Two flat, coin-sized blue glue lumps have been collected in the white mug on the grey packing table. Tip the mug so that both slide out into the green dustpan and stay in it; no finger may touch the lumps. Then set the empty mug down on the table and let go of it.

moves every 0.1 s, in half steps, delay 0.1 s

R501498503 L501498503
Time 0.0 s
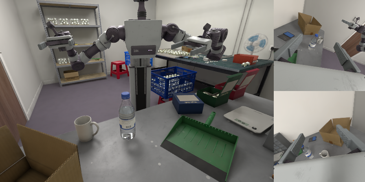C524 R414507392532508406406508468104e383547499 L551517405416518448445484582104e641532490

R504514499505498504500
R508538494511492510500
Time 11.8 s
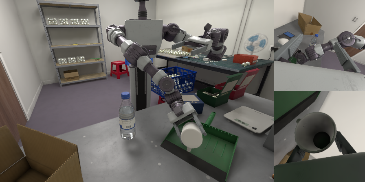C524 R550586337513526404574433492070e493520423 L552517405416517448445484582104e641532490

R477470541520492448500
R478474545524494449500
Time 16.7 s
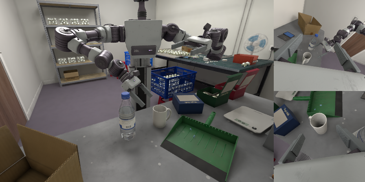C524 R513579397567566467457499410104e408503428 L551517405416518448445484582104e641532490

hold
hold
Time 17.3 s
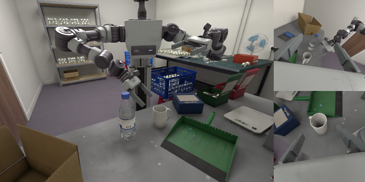C524 R513579396567566467457499410104e408503428 L551517405416517448445484582104e641532490

hold
hold
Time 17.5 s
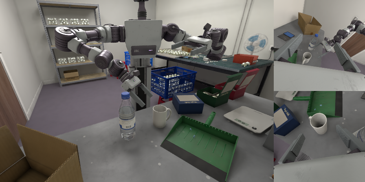C524 R513579396567566467457499410104e408503428 L552517405416518448445484582104e641532490

done
